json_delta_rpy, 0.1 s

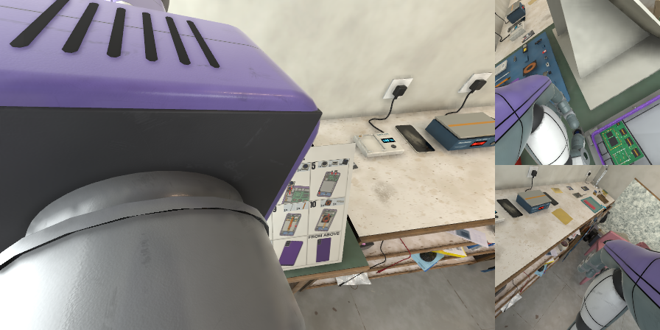R 355 -11 1266, 0 0 -100, 100 0 0, 96, tips 15 -12 123, 21 106 124, 4 106 125, -13 107 122. L -87 433 912, -11 -3 -99, -98 19 10, 2, tips 17 -33 106, 18 -58 108, 6 -43 71, -10 -40 63. Base. Head 70 50. Camera 66 73 1397, 22 61 -76, 94 -34 0

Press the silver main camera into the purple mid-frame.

{"left": {"position": {"x": -17.7, "y": -1.6, "z": -7.4}, "rotation": {"roll": 0.1, "pitch": 1.0, "yaw": 0.0}, "grip": 0.00}}
